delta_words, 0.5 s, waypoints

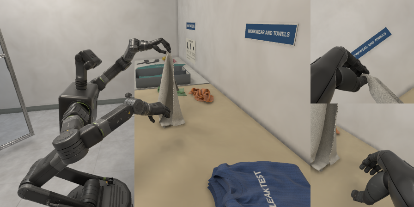R -11 475 981, 13 88 46, 84 -34 42, 52, tips 15 13 124, 21 81 125, 4 81 125, -12 81 121, -28 83 109. L 70 186 1294, 76 64 -11, -63 77 10, 0, tips 14 -38 124, 22 -52 126, 4 -48 125, -12 -47 122, -27 -49 109. Base. Camera 1458, -2 37 93, 100 6 0

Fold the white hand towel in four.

R right 0 tipright 1 open 1t500499500i500500500m500500500r500500501l500499500 L right 0t505465482i496523489m501509495r500499500l500500500 B500500500
